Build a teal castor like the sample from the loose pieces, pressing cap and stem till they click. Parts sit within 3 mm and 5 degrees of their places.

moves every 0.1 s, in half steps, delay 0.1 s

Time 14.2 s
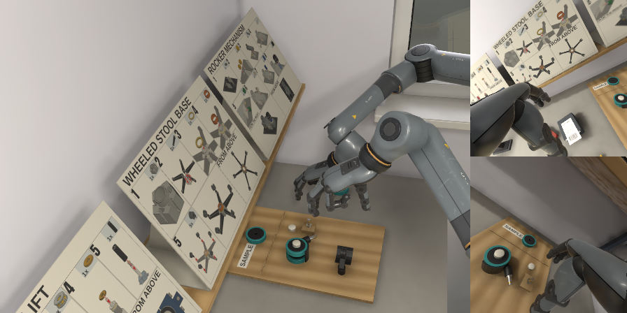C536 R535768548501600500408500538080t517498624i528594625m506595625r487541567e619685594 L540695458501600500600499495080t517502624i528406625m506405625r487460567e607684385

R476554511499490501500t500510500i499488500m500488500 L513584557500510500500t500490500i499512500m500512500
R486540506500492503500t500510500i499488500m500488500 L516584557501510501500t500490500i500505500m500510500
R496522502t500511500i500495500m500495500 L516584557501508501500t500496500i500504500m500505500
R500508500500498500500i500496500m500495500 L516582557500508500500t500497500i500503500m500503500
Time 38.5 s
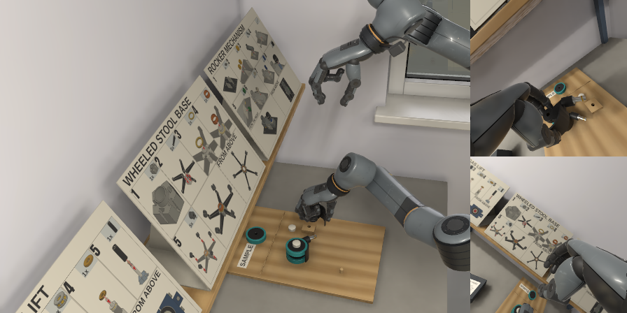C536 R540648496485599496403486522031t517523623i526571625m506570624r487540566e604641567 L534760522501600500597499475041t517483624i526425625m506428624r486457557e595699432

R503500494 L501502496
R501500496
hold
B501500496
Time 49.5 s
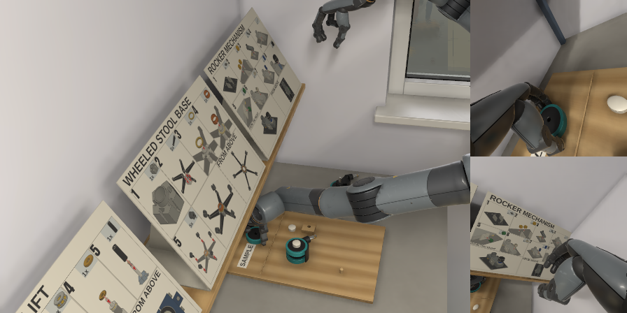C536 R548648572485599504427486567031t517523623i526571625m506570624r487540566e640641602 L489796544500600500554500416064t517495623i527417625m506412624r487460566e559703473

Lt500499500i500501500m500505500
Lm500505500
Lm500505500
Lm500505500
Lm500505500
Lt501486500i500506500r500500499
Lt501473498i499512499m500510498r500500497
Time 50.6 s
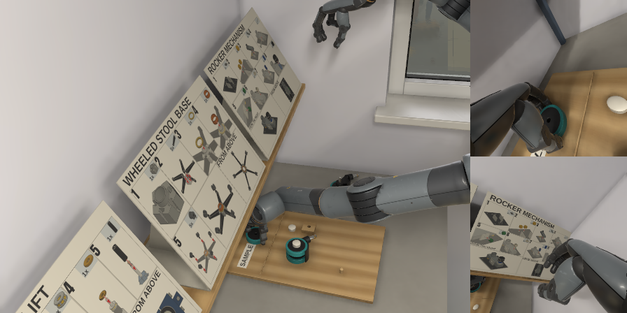C536 R548648572485599504427486567031t517523623i526571625m506570624r487540566e640641602 L489796544500600500554500416057t516492624i527419625m506418624r487460562e559703473

L513458512500508500500r500500497
L536460532500512500500
L561472552500518500500t504464493r500499497e489474498
L573484566500520500500e496480513
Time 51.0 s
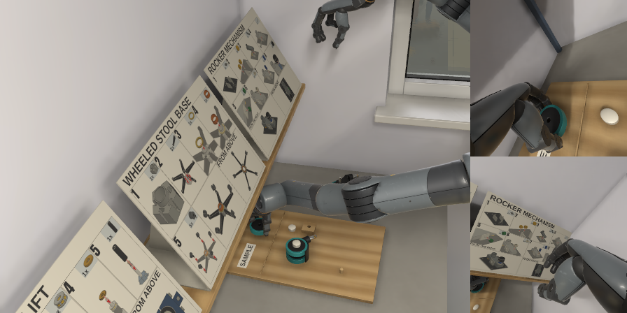C536 R548648571485599504427486567031t517523623i526571625m506570624r487540566e640641602 L496789551500600500546500411056t516492624i527419625m506418624r487459559e555697469

L576492568500520500500e502492521
L579496571501518499500r500499499e507498525
L577496570501516499500e510500531
L577492567500514500500e510500533
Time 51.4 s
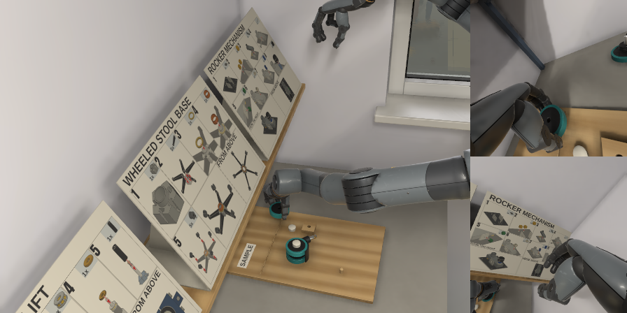C536 R548648572485599504427486567031t517523623i526571625m506570624r487540566e640641602 L511788565500600500535500406056t516492624i527419625m506418624r487458557e556696473

L580490567500514500500e512500532
L578488568500512500500e514502535
L578486568501508499500e516502539
L577484567501506499500
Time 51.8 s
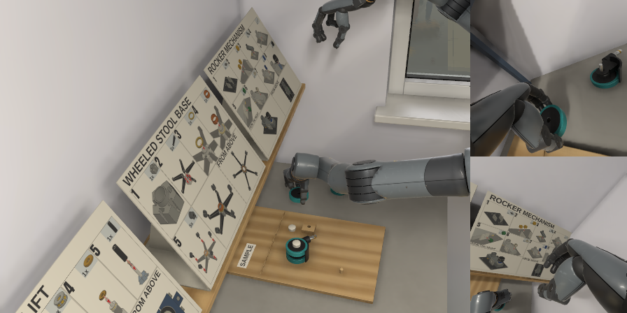C536 R548648572485599504427486567031t517523623i526571625m506570624r487540566e640641602 L530785582500600500525500403056t516492624i527419625m506418624r487458557e559696482

L575484566500506500500
L575484566
L575486566501502501500
L562496554
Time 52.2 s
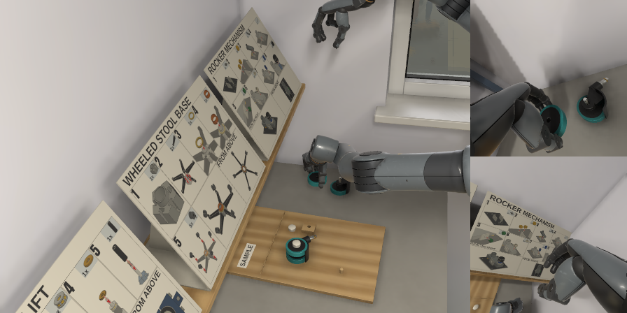C536 R548648572485599504427486567031t517523623i526571625m506570624r487540566e640641602 L547782597500600500522500402056t516492624i527419625m506418624r487458557e566697492

L544506540e530506538
L522508520
L506502505
hold
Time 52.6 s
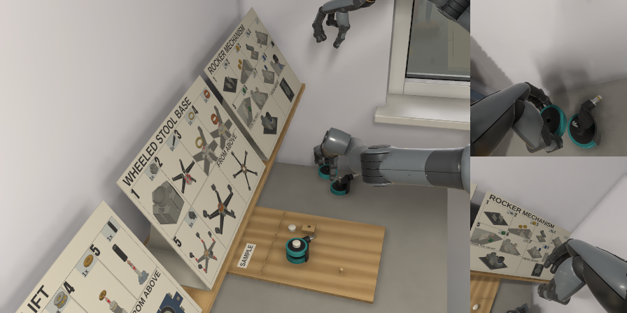C536 R548648572485599504427486567031t517523623i526571625m506570624r487540566e640641602 L553783602500600500522500402056t516492624i527419625m506418624r487458557e570698497

hold
hold
hold
L524500492t505464493r500499500
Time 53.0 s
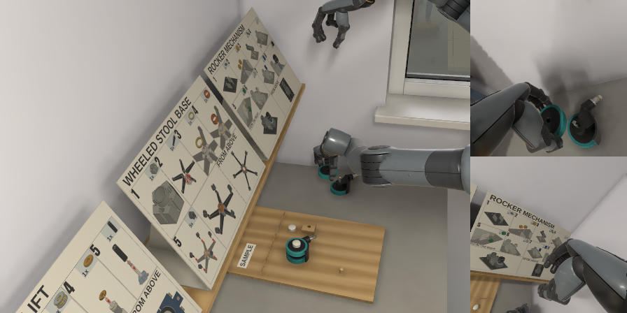C536 R548648572485599504427486567031t517523623i526571625m506570624r487540566e640641602 L553783602500600500522500402056t516492624i527419625m506418624r487458557e570698497

L546502485499500499500
L549504482
L540504485
L524506492
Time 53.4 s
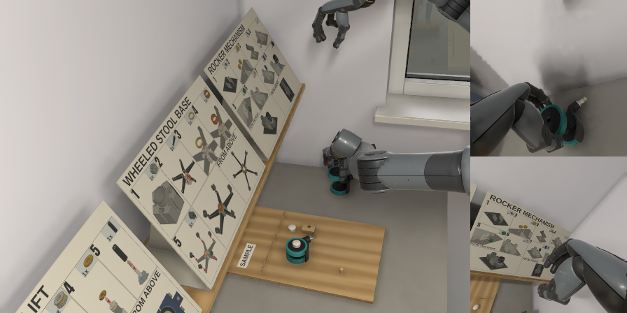C536 R548648572485599504427486567031t517523623i526571625m506570624r487540566e640641602 L562783599500600500522500402056t517491624i527419625m506418624r486457557e568699493

L508508500
L500508503
L497508503
L497510500
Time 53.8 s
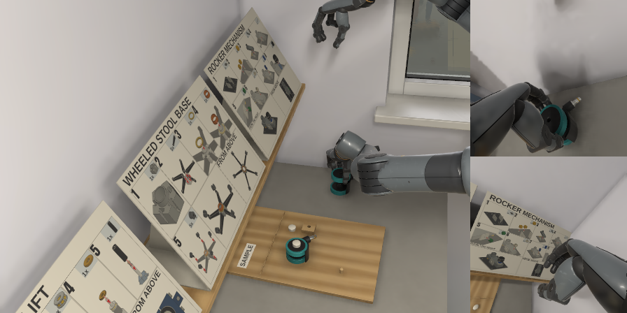C536 R548648572485599504427486567031t517523623i526571625m506570624r487540566e640641602 L563785599500600499522499402056t517491624i527419625m506418624r486457557e568701493

L501512499
L501508499
hold
hold
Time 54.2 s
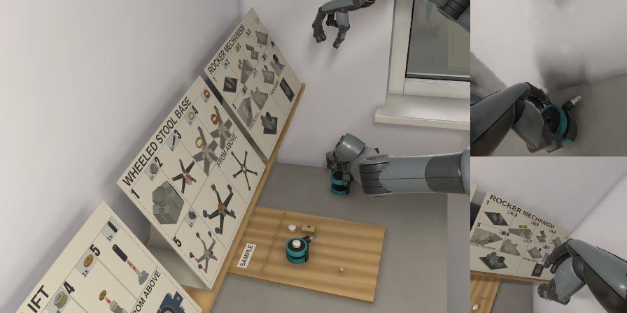C536 R548648572485599504427486567031t517523623i526571625m506570624r487540566e640641602 L563787599500600499522499402056t517491624i527419625m506418624r486457557e569702493

L500508500
L501518499
L501520499
L500516500
